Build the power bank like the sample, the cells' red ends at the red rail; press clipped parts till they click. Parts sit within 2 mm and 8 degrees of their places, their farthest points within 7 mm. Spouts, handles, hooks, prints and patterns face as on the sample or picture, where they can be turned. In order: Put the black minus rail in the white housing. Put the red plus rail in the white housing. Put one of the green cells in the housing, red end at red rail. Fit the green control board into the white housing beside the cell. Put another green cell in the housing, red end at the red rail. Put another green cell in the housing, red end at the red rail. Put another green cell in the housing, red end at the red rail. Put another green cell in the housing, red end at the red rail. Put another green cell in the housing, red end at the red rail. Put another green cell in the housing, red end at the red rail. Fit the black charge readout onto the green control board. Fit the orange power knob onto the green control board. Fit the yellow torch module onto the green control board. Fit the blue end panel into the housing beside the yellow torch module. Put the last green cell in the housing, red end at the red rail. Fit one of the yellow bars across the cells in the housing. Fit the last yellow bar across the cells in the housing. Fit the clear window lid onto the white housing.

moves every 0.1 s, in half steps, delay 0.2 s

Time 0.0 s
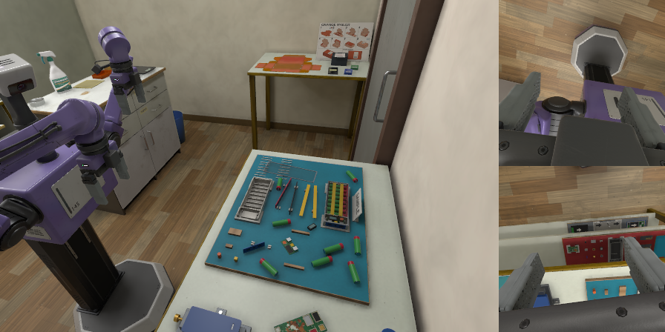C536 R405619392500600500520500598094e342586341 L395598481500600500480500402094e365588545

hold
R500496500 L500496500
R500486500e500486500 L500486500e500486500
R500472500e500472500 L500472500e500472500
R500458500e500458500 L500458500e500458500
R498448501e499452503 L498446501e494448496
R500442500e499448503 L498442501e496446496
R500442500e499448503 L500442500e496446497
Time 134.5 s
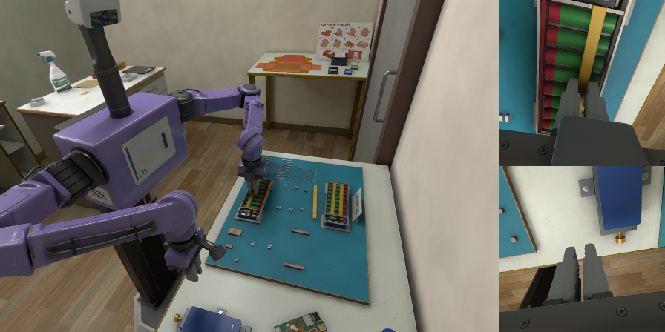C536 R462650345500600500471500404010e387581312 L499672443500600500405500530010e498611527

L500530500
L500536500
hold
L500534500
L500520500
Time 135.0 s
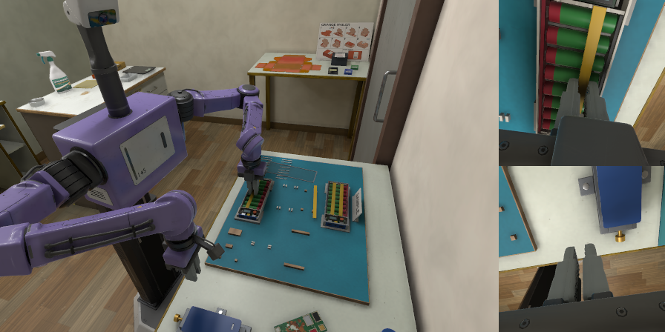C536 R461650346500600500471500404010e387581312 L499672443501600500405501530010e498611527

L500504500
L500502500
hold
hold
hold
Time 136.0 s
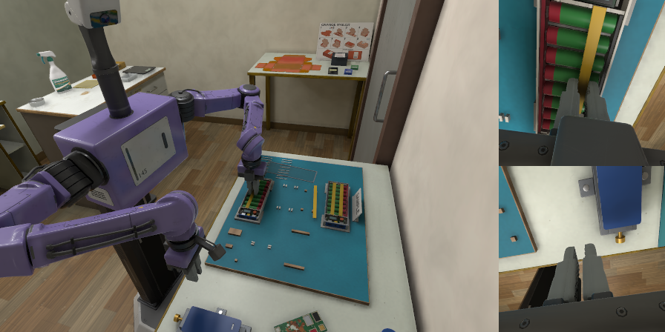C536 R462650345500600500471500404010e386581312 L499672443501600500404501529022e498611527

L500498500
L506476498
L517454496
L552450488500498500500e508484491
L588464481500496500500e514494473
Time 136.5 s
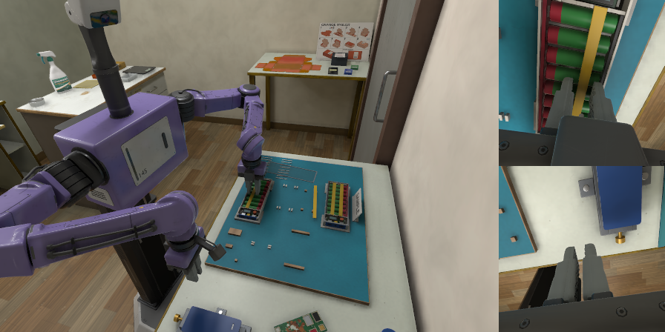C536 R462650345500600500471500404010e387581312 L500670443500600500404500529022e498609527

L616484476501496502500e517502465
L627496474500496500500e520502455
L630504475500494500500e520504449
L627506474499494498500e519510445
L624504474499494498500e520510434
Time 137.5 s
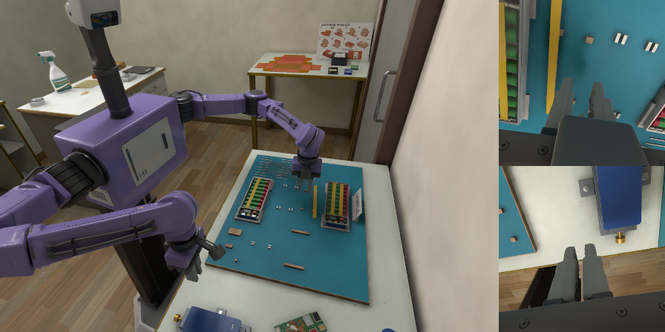C536 R462650345500600500471500404010e386581312 L549664433499600500403499522022e506610503

L504500499
hold
hold
L507524499
L513548497
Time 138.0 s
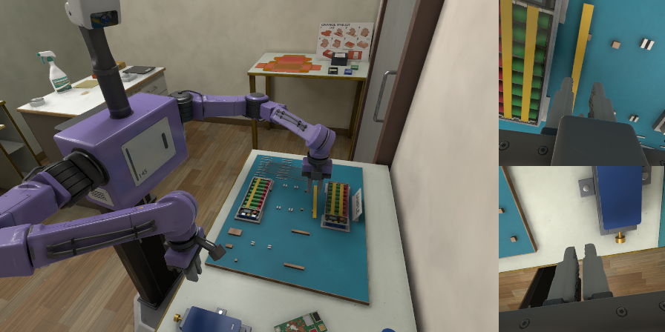C536 R462650345500600500471500404010e386581312 L553665432500600500402500522022e506610502

L513558497
L506548498
L502528499
hold
hold
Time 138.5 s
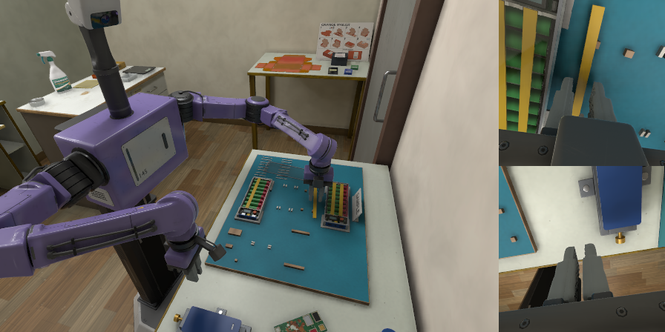C536 R462650345500600500471500404010e386581312 L555674432500600500402499522022e506614499

hold
hold
L500500500500500500478
hold
hold
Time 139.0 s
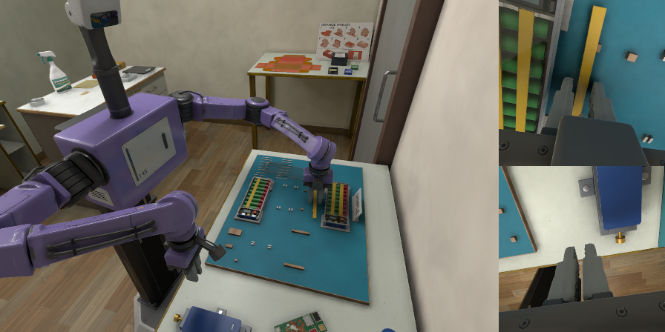C536 R462650345500600500471500404010e386581312 L555675431500600500402500522017e506614499

hold
L500496500
L498478501e501496502
L493456501e499488511
L464444507e497482534
L433448514500502500500
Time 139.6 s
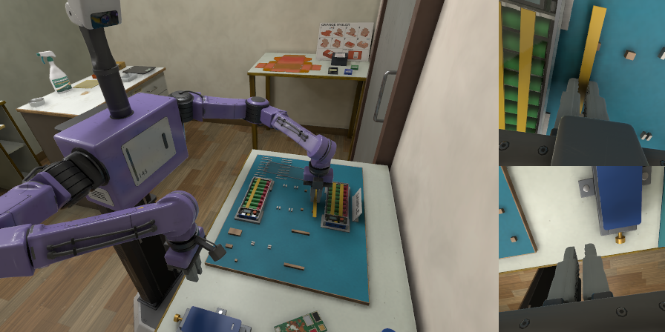C536 R462650345500600500471500404010e386581312 L554672432500600500402500522010e506613500

L405464520500504500500
L389482523501506502500
L380496522500506503500e483494564
L379502523500506503500e482498557
L380504522500506503500e481502552
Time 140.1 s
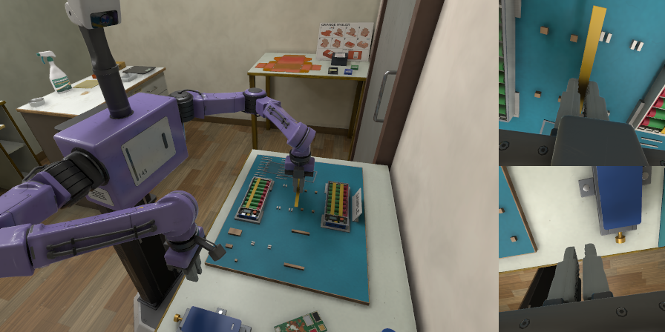C536 R462650345500600500471500404010e386581312 L534664436501600500403501525010e504609514

L383506522501506502500e483496543
L395510520e486500533
L413518518501504502500e488506526
L444528511
L473532505
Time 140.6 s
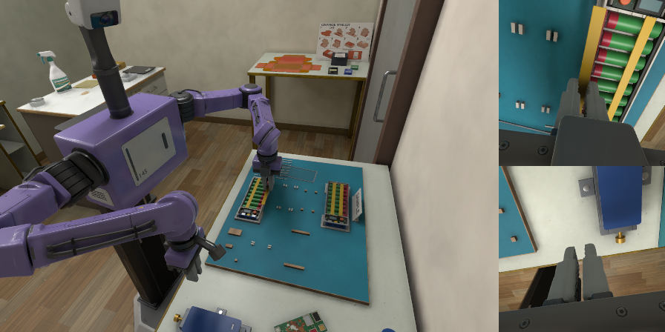C536 R462650345500600500471500404010e386582312 L509665440501600500404501528010e500609524

L491524502
hold
hold
hold
L500502500
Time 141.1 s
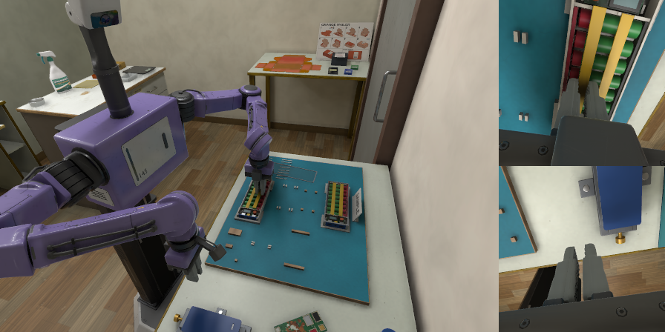C536 R462650345500600500471500404010e386581312 L505670441500600500404500529010e499611525

L502508499
L502510499
L500510500
L500512500
L499516498
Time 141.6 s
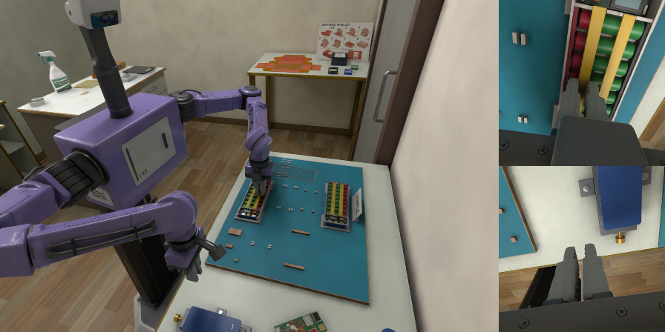C536 R462650345500600500471500404010e387581312 L506671441500600500404500529010e499611524

L499520498
L499524498
L499530498
L499534498
L499536498
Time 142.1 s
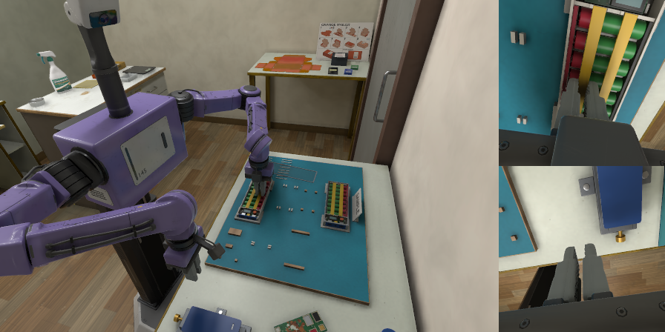C536 R462650346500600500471500404010e387581312 L506672441501600500404501529010e499611524

L499534498
L499518498
L499504498
L499502498500502503500
hold
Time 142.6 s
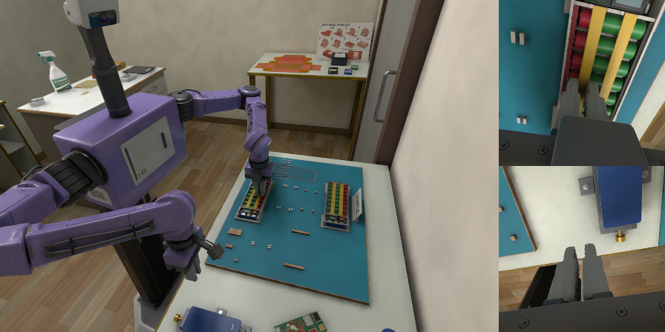C536 R462650346500600500471500404010e386582312 L506672441501600500404501529010e499611524

hold
hold
hold
L502500499500500500500
hold
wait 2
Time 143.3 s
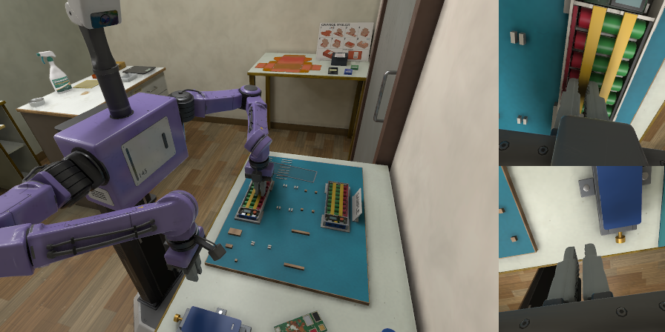C536 R462650345500600500471500404010e386581312 L506672441501600500404501529010e499611525

L500500500
hold
hold
hold
L500500500500500500512
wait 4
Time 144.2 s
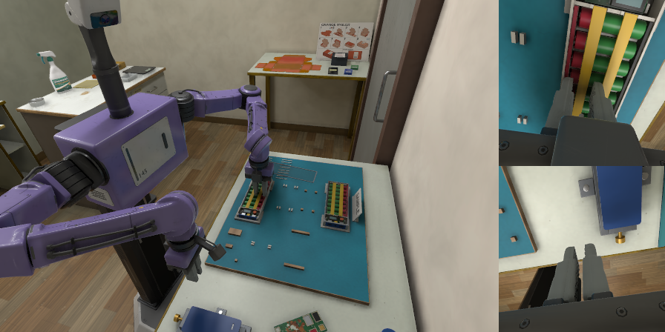C536 R462650345500600500471500404010e386581312 L506672441501600500404501529022e499611525

L501486502498498501500
L504462505498494501500
L521450525498472501500
L544458552501440502500
L547476557501436502500
L531490537
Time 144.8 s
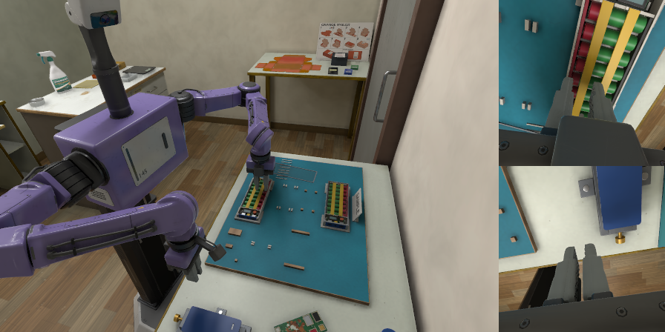C536 R462650345500600500471500404010e386581312 L508665444500600499402500519022e499608526

L510498512500488500500e495502507
Le498510501
hold
hold
hold
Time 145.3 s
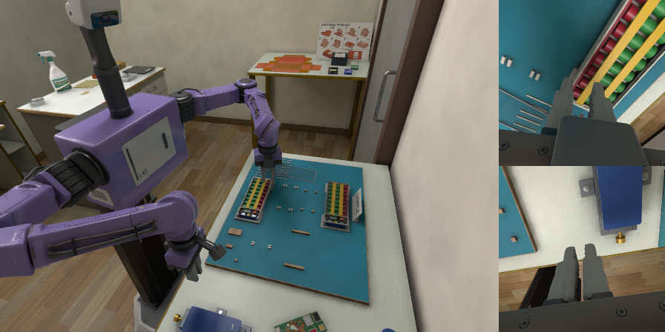C536 R462650345500600500471500404010e386581312 L513663450500600500400500495022e495606532

L505500506500494500540
L527502532500464500540
L554502564500428500540
L572504586500404500527
L577504592500400500500
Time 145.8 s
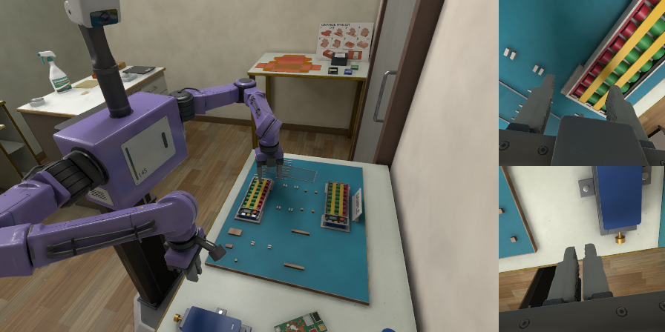C536 R462650345500600500471500404010e387581312 L516664453500600500402500482063e495606533

L574506589500402500500e470498536
L571504582500408500500e475502529
L561504569500422500500
L546502555500440500500
L525502534500464500500
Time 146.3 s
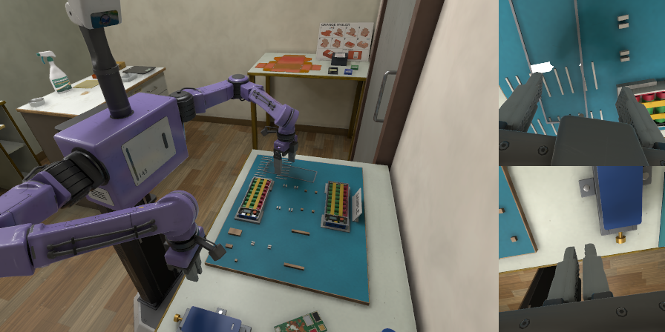C536 R462650345500600500471500404010e386582312 L534665474500600500447499415089e486605543

L512500514
hold
hold
hold
hold
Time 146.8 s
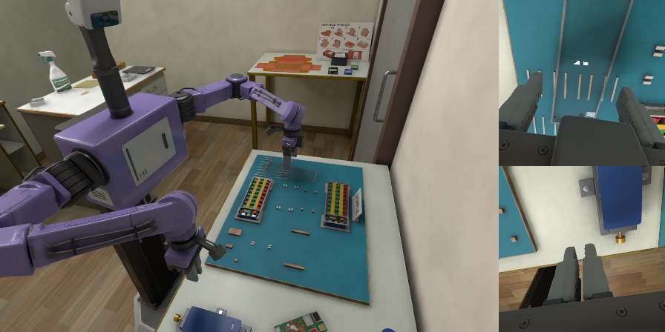C536 R462650345500600500471500404010e386582312 L538665479500600499461499408089e486604544

hold
L499518498501500502500
L499534498
L499548498
L499548498501500502500
L500540500
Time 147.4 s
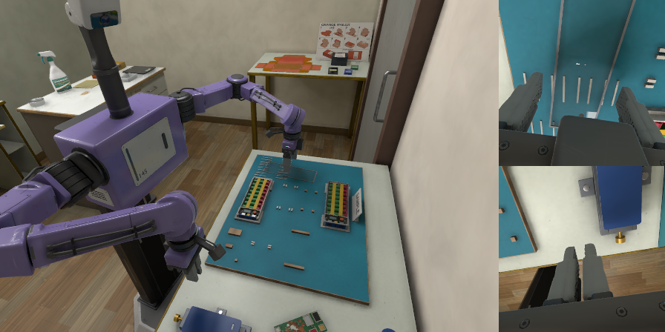C536 R462650345500600500471500404010e386582312 L538670478499600500461500408089e486605543

L500530500501500502500
hold
hold
L500500500
hold
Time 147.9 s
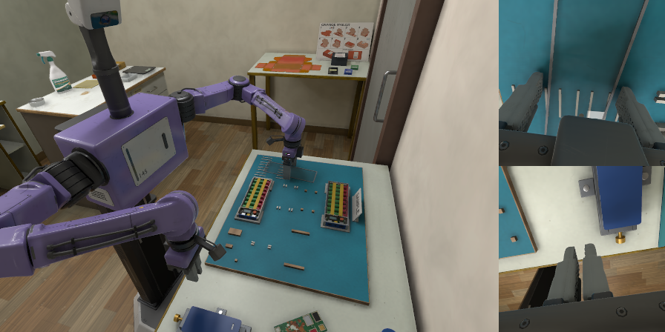C536 R462650345500600500471500404010e386582312 L538676478498600501461500408089e487606542

hold
L500500500500500500477
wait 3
L500486500
L499464498
L487442485500516500500
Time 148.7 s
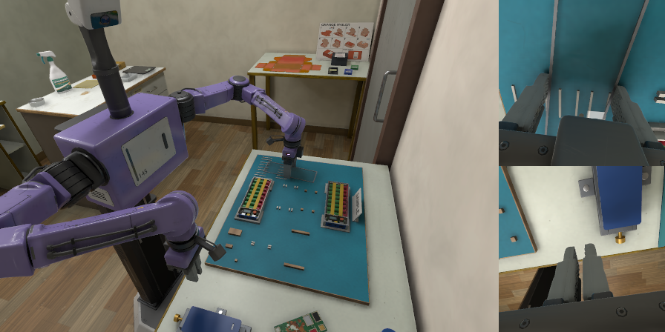C536 R462650345500600500471500404010e386582312 L538676478498600501461500408076e487606542

L462436461500542500500
Re500498500 L439446433500570500500e511496488
L422468416498588501500e519502479
L415486407498596501500e527508467
L413496406498598501500
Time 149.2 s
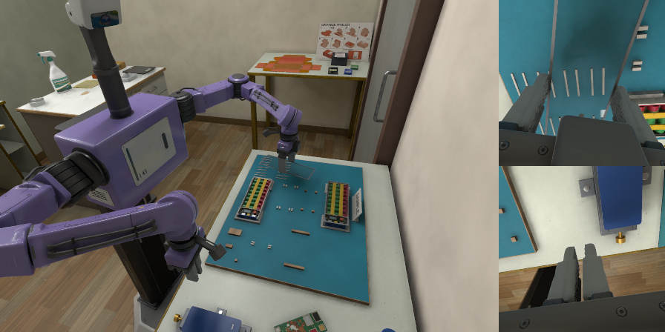C536 R462650345500600500471500404010e387581312 L530664470499600501435500424076e489604541

L415498404499598498500
L413500406497598500500
L417502410497594500500e537512441
L426508421498584501500e534520438
L444518440500562500500
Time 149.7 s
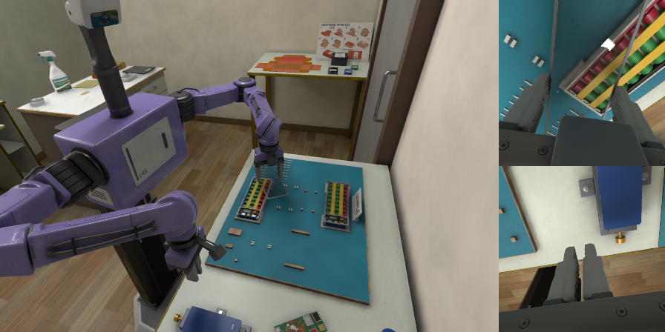C536 R462650345500600500471500404010e387581312 L512663450500600501401500485076e495605532

L469528466500536500500
L488526486
L497518497497504500500
hold
hold
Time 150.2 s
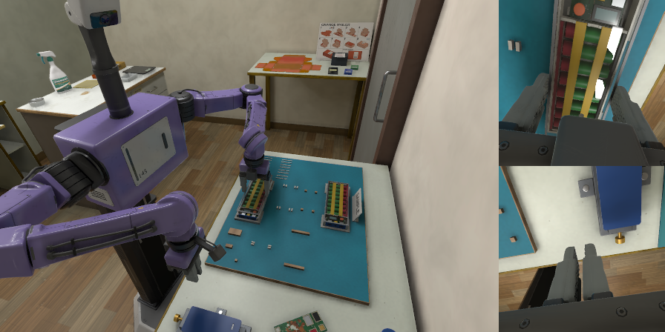C536 R462650345500600500471500404010e387581312 L501668438500600501404500529076e501610522

hold
L500504500
L501510502
L501514502
L500514500
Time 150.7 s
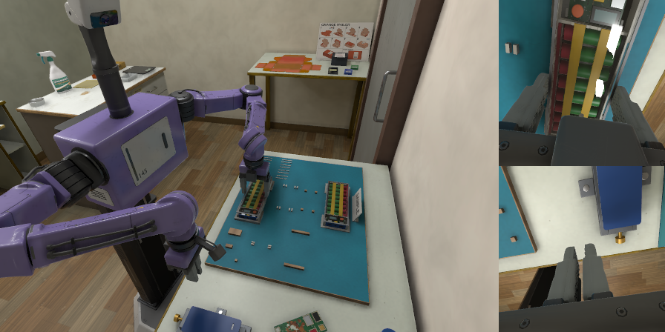C536 R462650345500600500471500404010e387581312 L501669438500600500404500530076e500610522

L500514500
L498516501
L498520501
L498526501
L500532500
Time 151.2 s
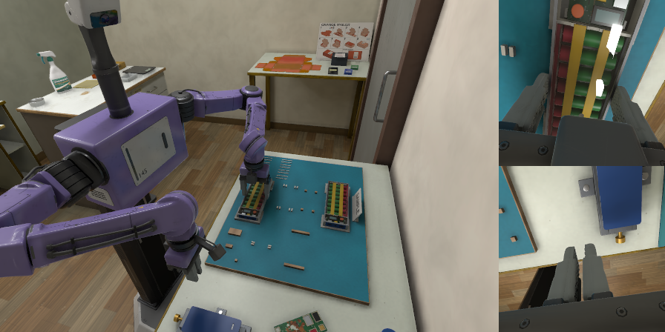C536 R462650345500600500471500404010e387581312 L501671438500600499404500529076e500611522

L500534500
L500536500
L500532500
L500518500
L500504500e498508501
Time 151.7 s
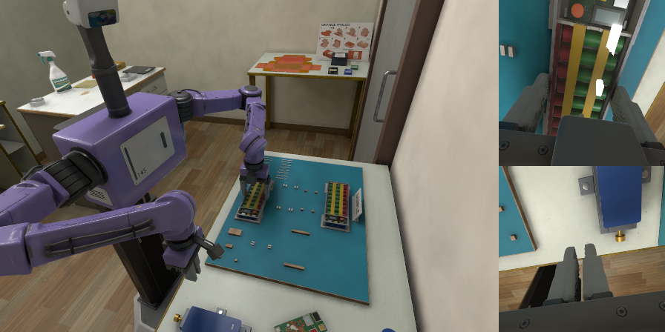C536 R461650346500600500471500404010e387581312 L501671438500600499404500529076e500611522

L500500500e498506501
hold
hold
hold
hold
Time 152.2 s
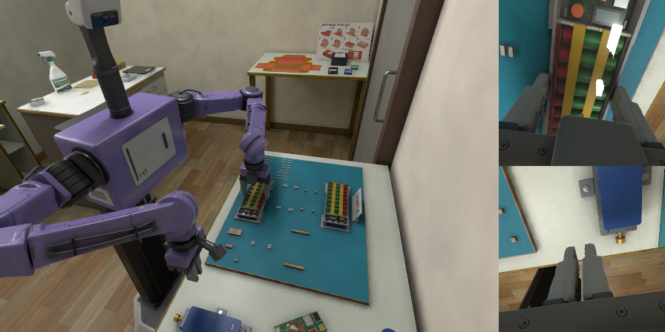C536 R462650345500600500471500404010e387581312 L501671438500600500404500530076e500611522

L500500500500500500510
hold
L500496500
L500478500
L500452500
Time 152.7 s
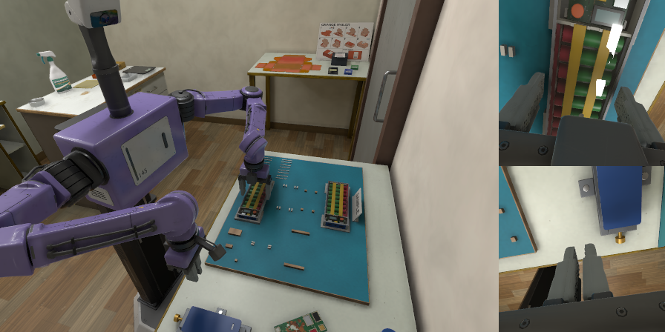C536 R462650345500600500471500404010e387581312 L501671438500600500404500530086e500611522

L500426500
L498410501503500500500
L499412498e503458495
L499424498e503470495
L500454500e500482497
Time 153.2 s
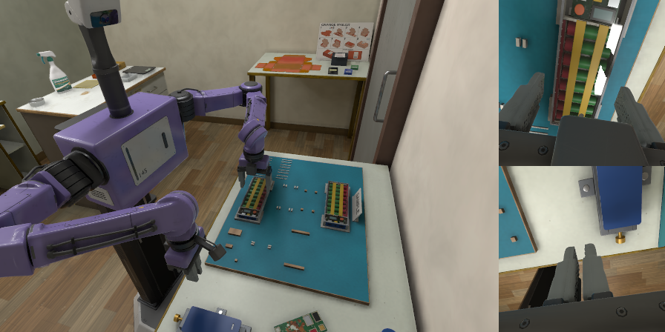C536 R462650345500600500471500404010e387581312 L501659438500600500404500529086e501605522

L501480502500500500500
hold
hold
hold
hold
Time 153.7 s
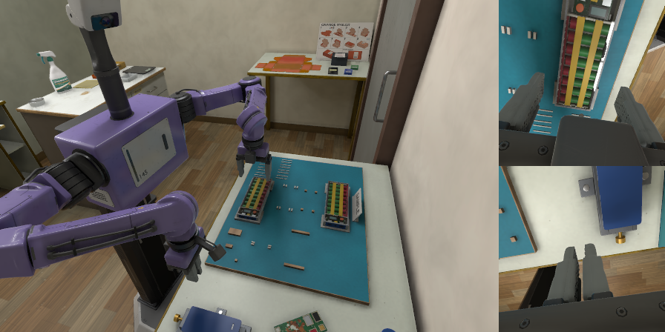C536 R462650345500600500471500404010e386582312 L501649438500600500404500529086e501600522

hold
hold
hold
hold
hold
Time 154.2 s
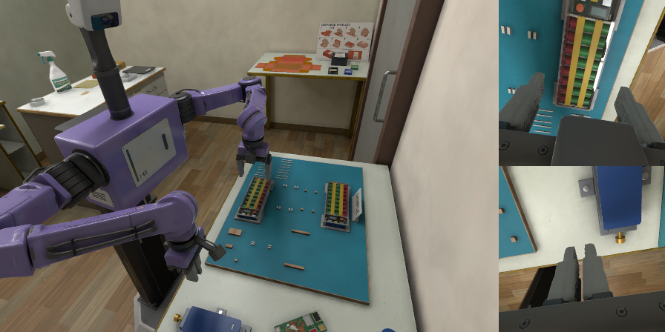C536 R462650345500600500471500404010e386582312 L501649438500600500404500529086e501600522

hold
hold
hold
hold
hold
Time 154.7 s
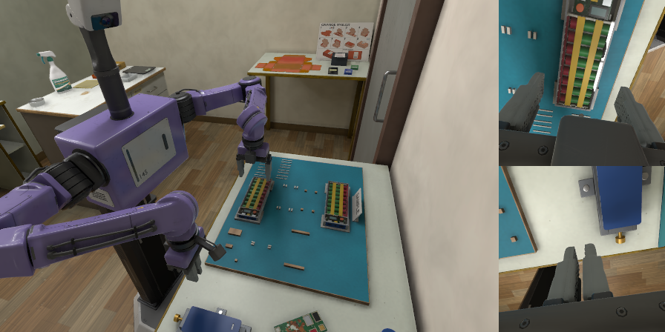C536 R462650345500600500471500404010e386582312 L501649438500600500404500529086e501600522

done
